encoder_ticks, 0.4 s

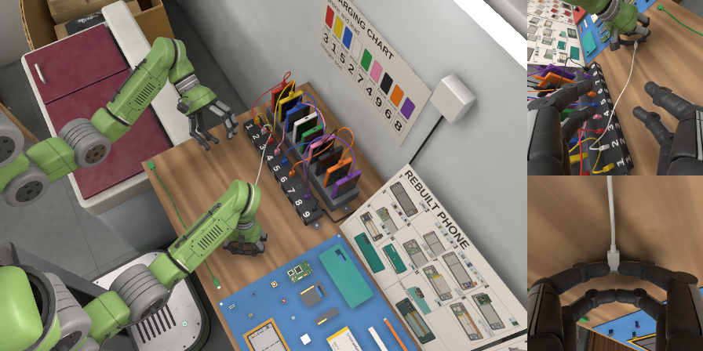R joints -15 -16 71 42 43 -136 101, 454 -132 5, -13 -18 -98, 81 -59 0, 7, tips 18 -12 130, 18 11 130, -18 6 129, -18 -5 130. L joints 17 -9 68 51 110 -139 19, 530 126 180, 12 -80 -59, -75 32 -58, 62, tips 18 43 147, 18 -35 147, -18 -33 147, -18 32 147. Torso joints 741. Base. Camera 366 -433 1172, 19 37 -91, 87 -49 -2
1874,1867,2854,2530,2537,496,3195,7,18,-12,130,18,11,130,-18,6,129,-18,-5,130,2242,1949,2826,2624,3304,469,2262,62,18,43,147,18,-35,147,-18,-33,147,-18,32,147,741,0,0,2048

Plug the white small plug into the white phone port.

1882,1878,2917,2507,2601,452,3192,0,18,-9,130,18,7,128,-18,3,128,-18,-2,129,2143,1932,2782,2802,3118,600,2082,32,18,25,147,18,-22,147,-18,-21,147,-18,20,147,741,0,0,2048
